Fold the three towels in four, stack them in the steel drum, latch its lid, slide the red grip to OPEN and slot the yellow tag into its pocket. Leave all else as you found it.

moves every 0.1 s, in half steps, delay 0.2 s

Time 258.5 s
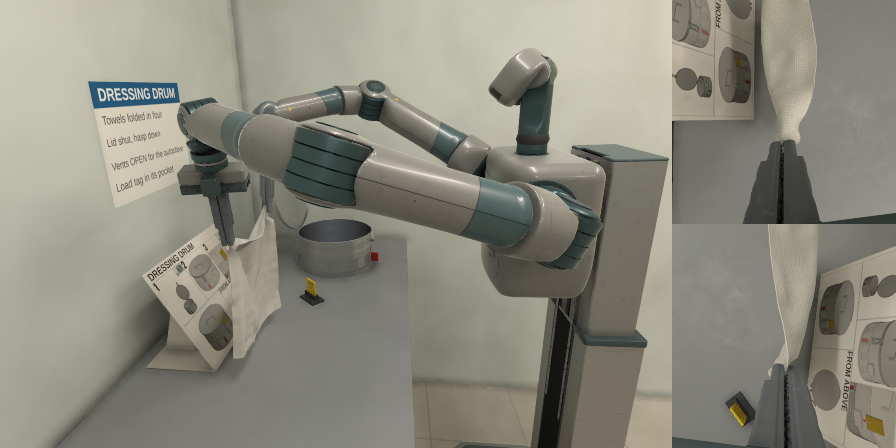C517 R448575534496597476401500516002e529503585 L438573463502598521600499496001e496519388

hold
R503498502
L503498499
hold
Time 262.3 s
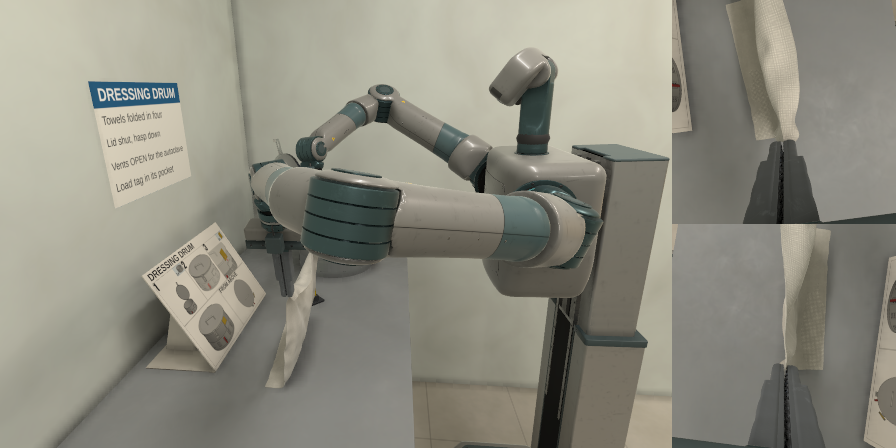C517 R481602530497598480401500514002e539508602 L470602456502598521599501485001e503530365

R584584489e493564529 L583584488
R584584489500500500500e491562525 L583582488
R585584487e488572526 L584584489
R580578488e489572524 L580578491
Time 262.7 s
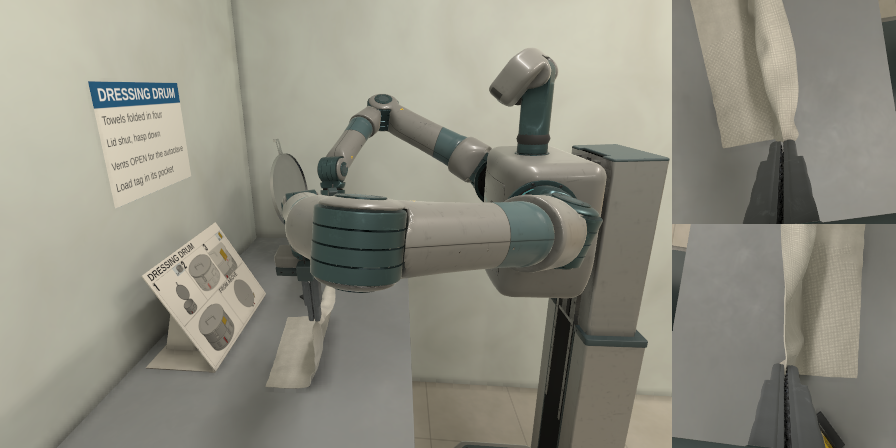C517 R495616528497598480401500514002e539516607 L484617455502598521599501485001e505536360

R557554490e490558515 L558556493
R532528495 L532528495
hold
hold
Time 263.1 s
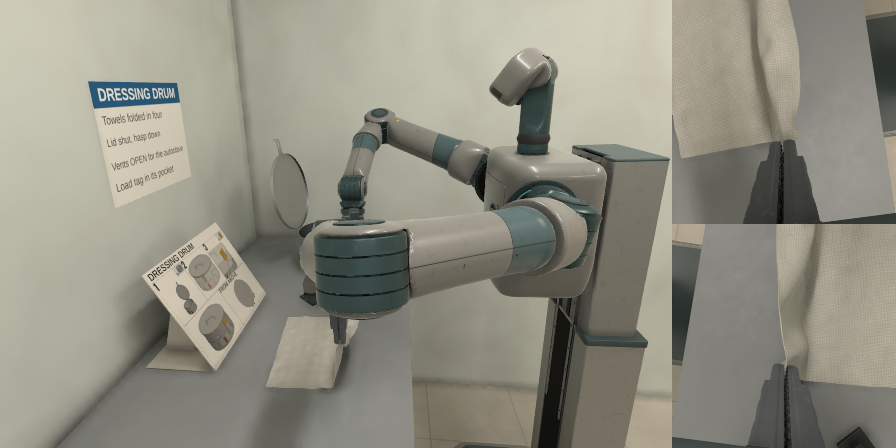C517 R508630526497598480401500515002e537528612 L498631453502598521599501485001e505543357

hold
hold
hold
R502500501 L501498503
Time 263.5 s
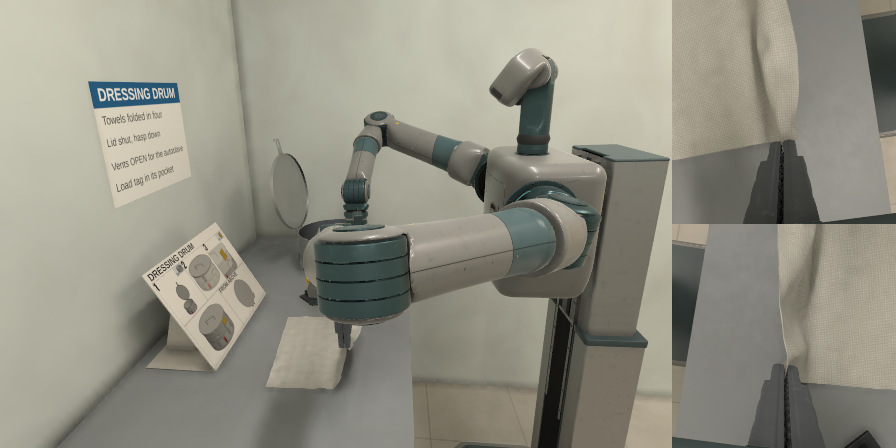C517 R509631526497598480401500515002e537528612 L499631452503598521599500485001e505544357

R501500503 L499498502
hold
hold
hold
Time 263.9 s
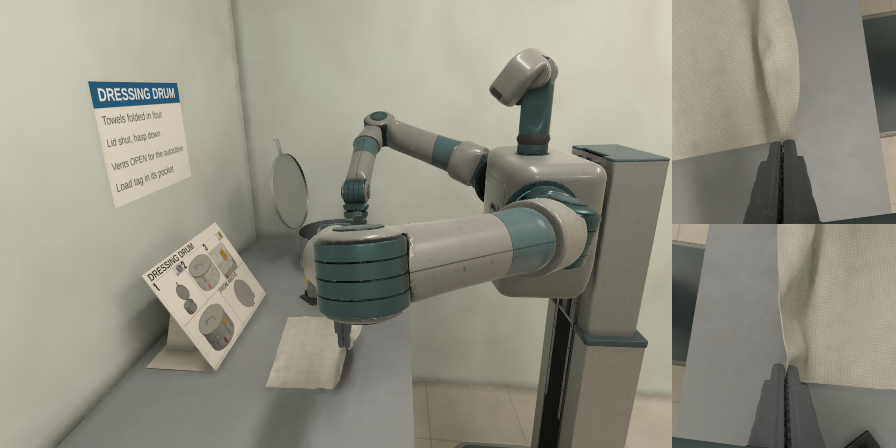C517 R509631526497598480401500514002e537529612 L498631453503598521599500485001e505544357

hold
hold
R458502505499500494500 L468504505499500494500
R412510513498500489500 L434510509498500489500
R378524517498500482500 L407526513498500482500
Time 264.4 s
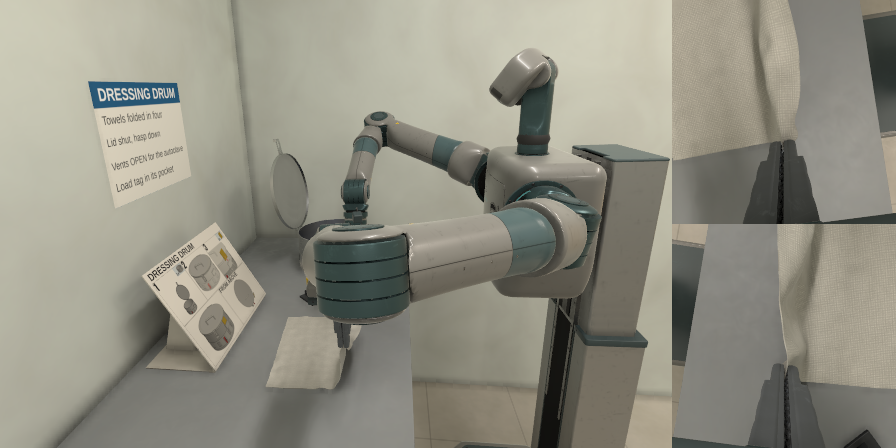C517 R509631526497598480401500514002e537529612 L498631453503598521599500485001e505544357

R371540520497500479500e444554458 L402540514497500479500
R381556516497500479500e438564449 L408556511497500479500
R393566515496500481500 L420566509497500479500
R412576513496500481500 L434576509497500479500
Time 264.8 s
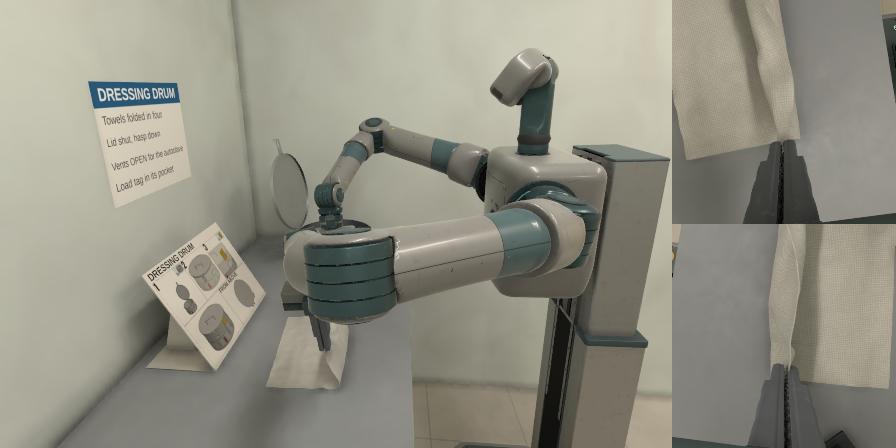C517 R489636529508597478402511514002e529537606 L483636455514597519598489485001e499549365

R425582512496500481500 L444580508498500482500
R433586510499500480500 L450584507498500482500
R441582509498500482500 L455582506498500482500
R461558505499500487500 L471558504
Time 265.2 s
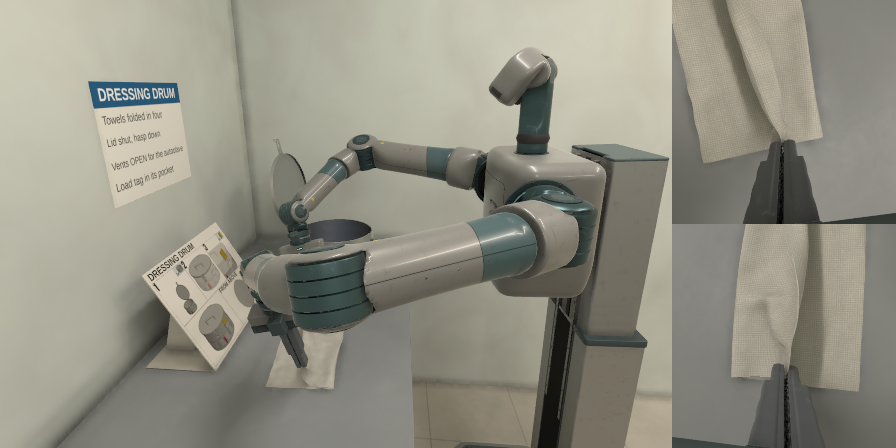C517 R474649532520595476404524514002e519551596 L471649456526595517596476485001e494559375

R481530504499500494528 L487530501499500494528
hold
R504498501502500501500
L503498499
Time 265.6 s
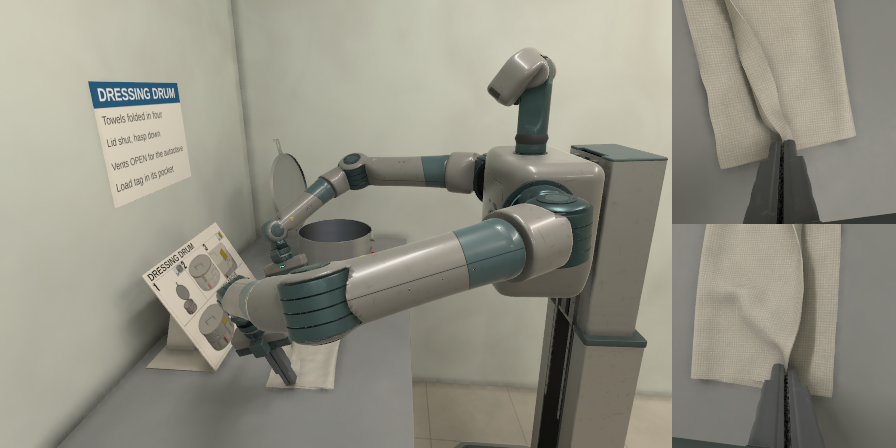C517 R467658532527593475406531513022e516560590 L466658457533593517594469486001e492565381

hold
hold
hold
hold
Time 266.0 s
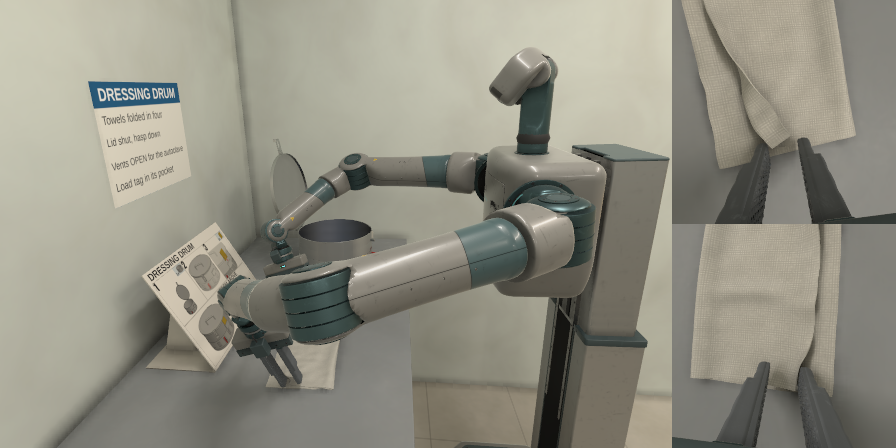C517 R467658532527593475406531514030e515559590 L466658457533593517594470486029e492565381

hold
hold
R477460509501498503500 L479460498499496502500e494478508
R454424515501492506524e488468478 L466424497498490503524e496454507
